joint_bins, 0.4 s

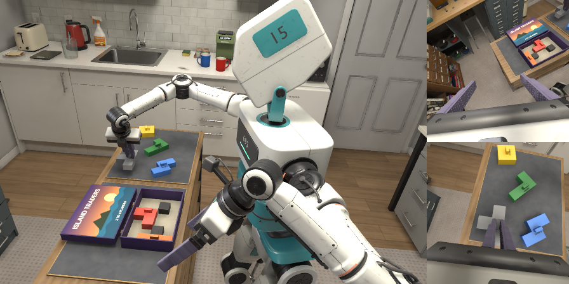R joints 98 42 -108 78 -98 99 138, 521 -392 87, -10 -42 -90, -97 23 0, 11. L joints 58 93 -19 131 -74 83 8, 386 313 301, 54 -24 -81, -55 -83 -13, 128. Torso joints 378. Base. Camera 441 796 854, -20 -83 -51, -98 20 5

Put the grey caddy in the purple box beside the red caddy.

141 131 132 159 122 131 104 0 128 127 128 128 128 129 128 255 128 128 128 128
